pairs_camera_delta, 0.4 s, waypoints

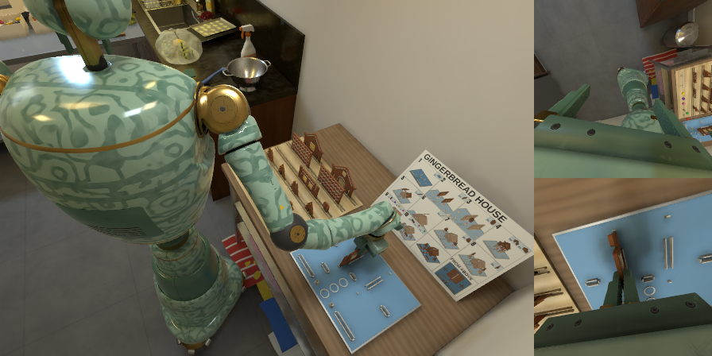R 313 243 930, -3 64 77, 47 69 -55, 6. L -545 -395 847, -3 64 77, 100 5 0, 110. Base. Camera 942, 3 -64 -77

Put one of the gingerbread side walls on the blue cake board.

R: position x=+0 y=+2 z=+3 rotation rx=+0.3 ry=-0.6 rz=-0.5 grip=+1 | L: position x=+0 y=+0 z=+0 | base forward=+0 left=+0 turn_left=+0.0
